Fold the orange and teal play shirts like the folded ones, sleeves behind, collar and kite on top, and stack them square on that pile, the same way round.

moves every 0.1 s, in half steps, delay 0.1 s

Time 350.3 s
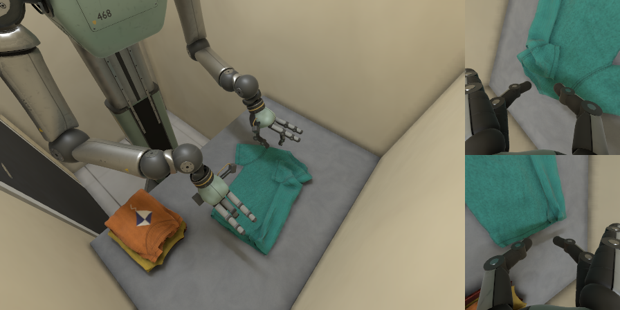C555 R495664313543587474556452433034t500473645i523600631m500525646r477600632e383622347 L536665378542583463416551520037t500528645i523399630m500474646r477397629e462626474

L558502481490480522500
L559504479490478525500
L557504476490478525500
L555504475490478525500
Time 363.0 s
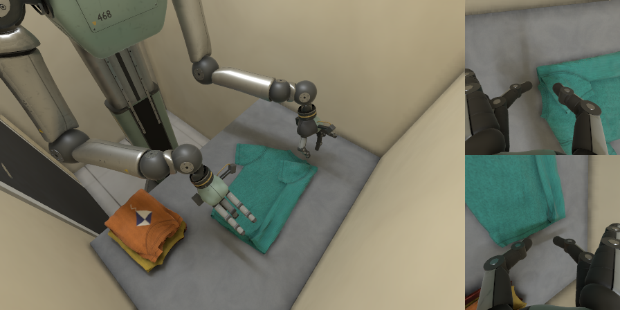C555 R495664313543587474556452433034t500473645i523600631m500525646r477600632e383622347 L572670374529590467421503439034t500527645i523397629m500475646r477403634e473620431

L469478514497504497500
L468480512499506496500r500496496
L467480511500506497500e476510521
L467484511499504499500e480510526
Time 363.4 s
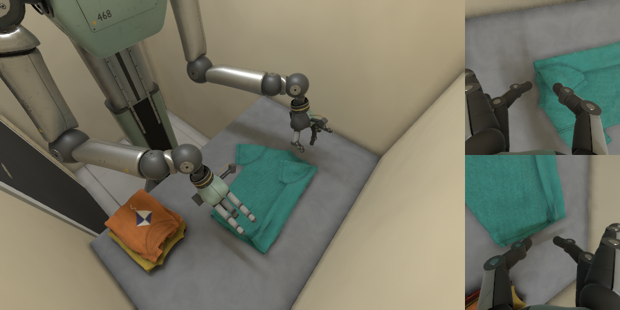C555 R495664313543587474556452433034t500473645i523600631m500525646r477600632e383622347 L566665377530589465418504442034t500527645i523397629m500475646r477405636e467622435

L469486514499504499500e480508523
L472488514500504497500
L475490511500504497500
L484494506
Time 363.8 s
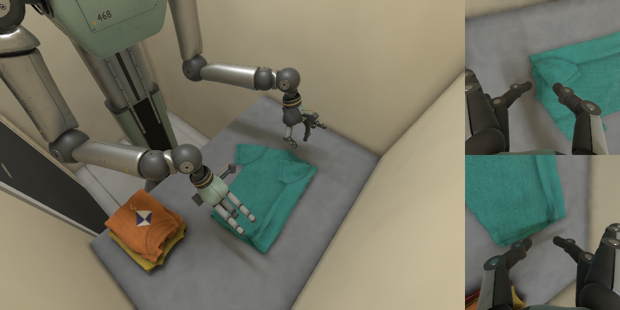C555 R495664313543587474556452433034t500473645i523600631m500525646r477600632e383622347 L559662379530588464417506445034t500527645i523397629m500475646r477405636e462624441

hold
hold
L499500501
hold
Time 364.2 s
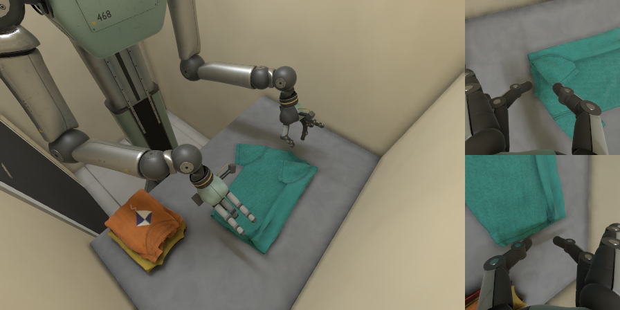C555 R495664313543587474556452433034t500473645i523600631m500525646r477600632e383622347 L557662380530588464416506446034t500527645i523397629m500475646r477405636e461625442

hold
hold
L496500501
hold
hold
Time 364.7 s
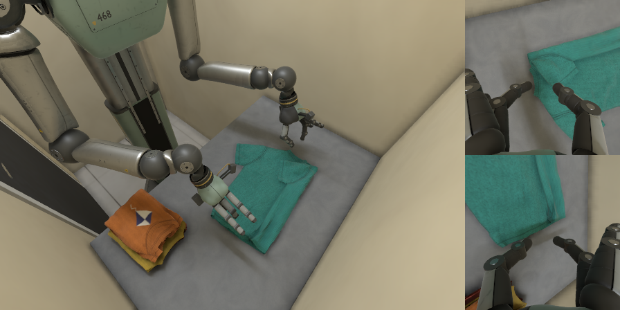C555 R495664313543587474556452433034t500473645i523600631m500525646r477600632e383622347 L557662380530588464416506446034t500527645i523397629m500475646r477405636e460625442

hold
R494502505503500503500t500501500i500502498m500499500r500503497 L483498505503504500500t500499500m500502500r500493494
R489506512503498506500t500504499i500501499m500493498r500502498 L465498509506510500500t500495499i500502501m500508498r500494495
R488508516504496507500t500501500i500502498m500499500r500503497 L455500513507514499500t500499500i500501500m500502500r500493494
R485506516504496507500t500503499m500496499r500503497 L452502516509514498500t500495499i500501501m500507498r500496497
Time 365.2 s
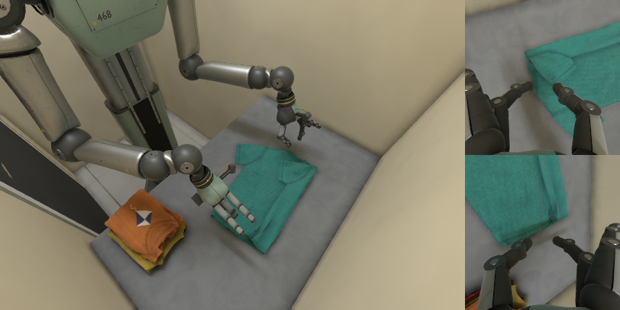C555 R494665314541588476558454432032t500474645i523600632m500524646r477599632e384623349 L553662381529589465414507449031t500526645i523398630m500477646r477402634e458625444

R485508516502496509500t500500501i500504496m500502501r500503498 L450504516510516496500t500501500i500498499m500497501r500496496
R486510515502494509500 L447506515511518498500
R488512516504494510500r500504496 L445506514510518499500r500498498
R488514516505494512500 L444508515510518499500
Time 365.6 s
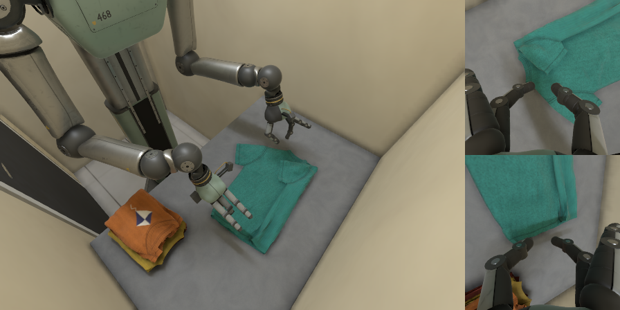C555 R491668317536591479563460434029t500475645i523600632m500523646r477600632e385624353 L542663384527591468409512460028t500524644i523397629m500479646r477399630e454626453

R486514515505494512500 L444510518511518498500i500499499
R488516513505496512500r500501499 L444512518511520498500
R491516514504496513500 L444514518513520499500
R492514512504494510500 L447514518511520501500
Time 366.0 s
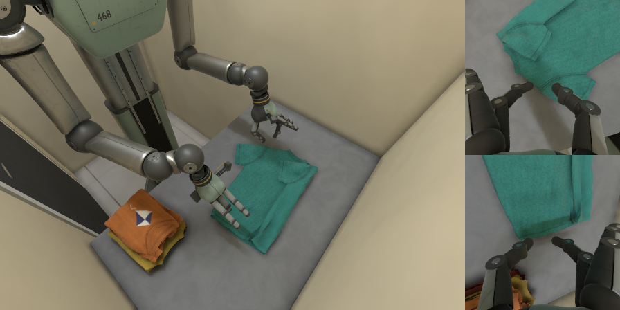C555 R488671321529594484569468435030t500475645i523600632m500523646r477602629e389625358 L530665387524593472405517474030t500525644i523399630m500477646r477397629e451626464

R491516511504494510500 L449518518512518505500
R491518511505494512500 L450524516512518508500
R492516509504494510500 L454528514512516508500
R494516511504494510500 L457530515512516508500
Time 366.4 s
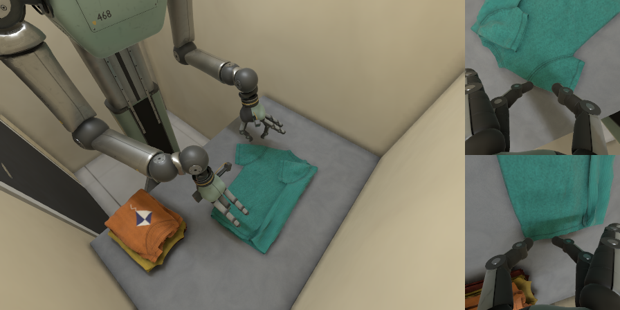C555 R486675323522597488574476437030t500475645i523600632m500523646r477603629e393625361 L519670391518596478402516490030t500525644i523399630m500477646r477397629e449626471

R495514510505496509500 L461532513511516506500
R495514507504496507500 L464532514511514506500
R497512505502496509500 L468530515509512508500
R497510505503496506500 L474524510508510506500
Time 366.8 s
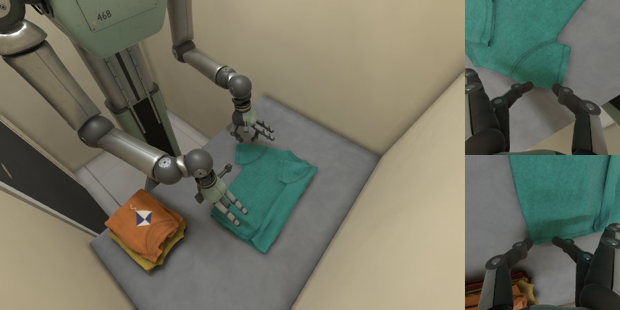C555 R485679325515598492578483439030t500475645i523600632m500523646r477603629e396624362 L510677394511598485401511502030t500525644i523399630m500477646r477397629e448625474

R498506504503498503500 L483516505
hold
hold
hold
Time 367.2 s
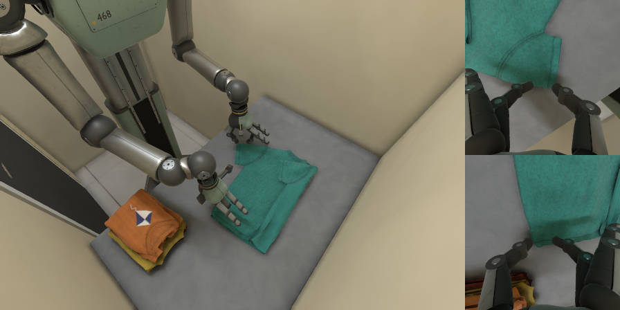C555 R485681326512599494579487440030t500475645i523600632m500523646r477603629e398624362 L507681396507599488401508507030t500525644i523399630m500477646r477397629e448625474

R497498500 L499498501500502500500
hold
R496500498
hold
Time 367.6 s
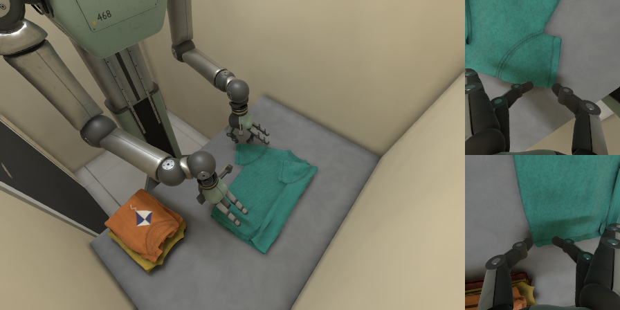C555 R485681326512599494579486440030t500475645i523600632m500523646r477603629e398624362 L507681396507599488401508508030t500525644i523399630m500477646r477397629e448625474

hold
hold
R499504501499500501500 L499506501
R499512501500500503500 L497514500
R497518500 L497518500
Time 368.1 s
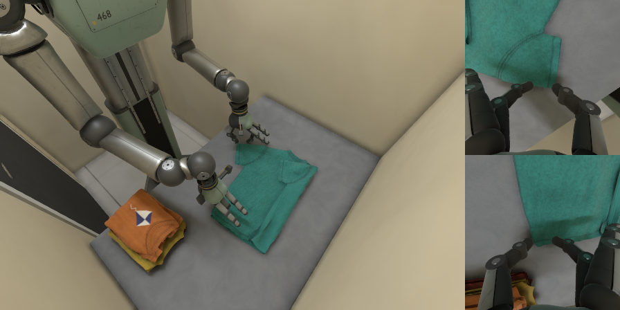C555 R485681325512599494579487440030t500475645i523600632m500523646r477603629e397624361 L507681396507599488401508508030t500525644i523399630m500477646r477397629e448625474

R497520500503500503500 L499520501
R497520500501500504500 L499522501503498500500
R499520501 L497522500
R497518500501500501500 L497518500
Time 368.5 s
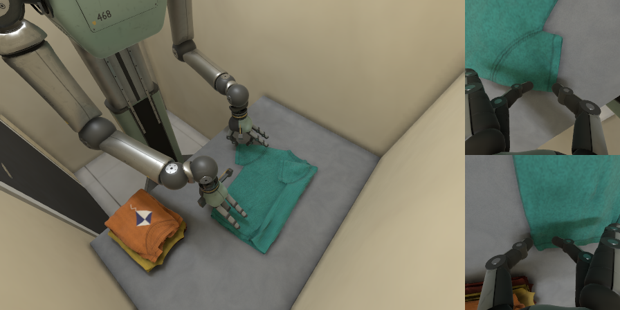C555 R484686325509599495580489440030t500475645i523600632m500523646r477603629e398623359 L507686396507599489401508508030t500525644i523399630m500477646r477397629e449625474

R497516500503500503500 L496516501
R499508501 L499508501
L499502501
hold
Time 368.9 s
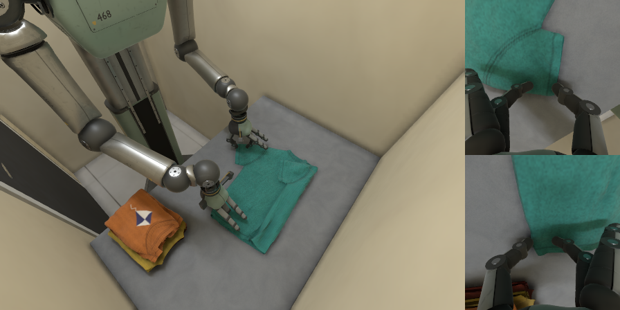C555 R484689325507600496580492440030t500475645i523600632m500523646r477603629e399623357 L507689396507599490401508507030t500525644i523399630m500477646r477397629e450625475

hold
hold
hold
R499498501
R500498503
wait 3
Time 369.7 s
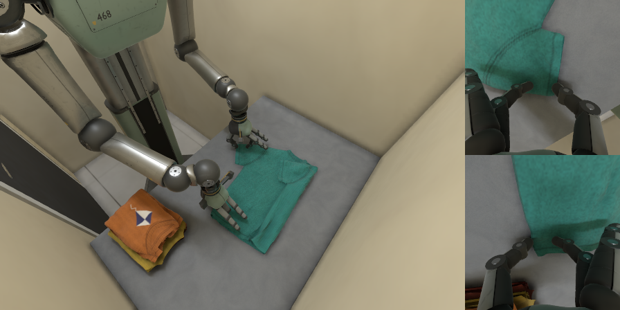C555 R484689325507600496580492440030t500475645i523600632m500523646r477603629e399623357 L506689396507599490401508507030t500525644i523399630m500477646r477397629e450625475

R499500501 L499500501
R499502501 L499502501
R497504500 L499506501
R497504500 L499506501
R499506501 L500504500
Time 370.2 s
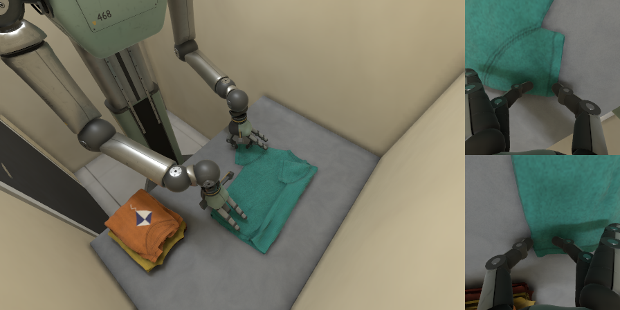C555 R484690325507600496580491440030t500475645i523600632m500523646r477603629e398623357 L506690396507599490401508507030t500525644i523399630m500477646r477397629e450625475

Rt500500499 L500504500
L500506500t500500501
Rt500499500 L500506500
hold
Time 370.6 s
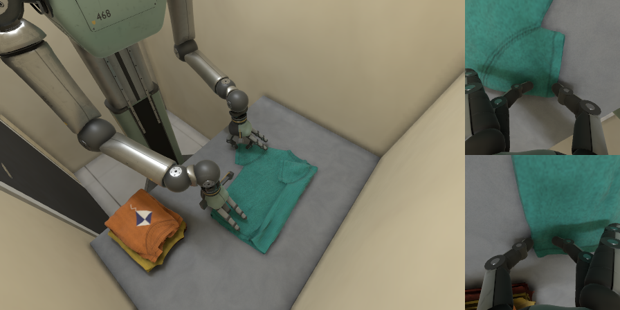C555 R484690326507600496580492440030t500476644i523600632m500523646r477603629e399623357 L506691396507599490401508507030t500525644i523399630m500477646r477397629e450625474

Lt500501501
hold
Rt500499501
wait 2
Rt500502500i500503497m500497500 L500504500t500498501m500503500
Rt500504500m500495500 Lt500496500m500505500
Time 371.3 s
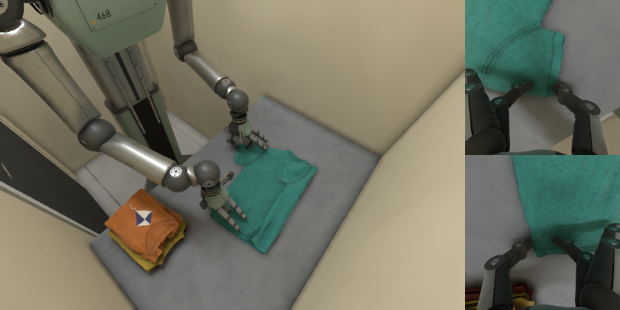C555 R484690325507600496580492440030t500475645i523600632m500523646r477603629e399623357 L506691396506599490401507507030t500525645i523399630m500477646r477397629e450625474

hold
Rt500504500m500495500 Lt500495500m500505500
Rt500504500m500495500 Lm500505500
Rt500504500m500495500 Lt500496500m500505500
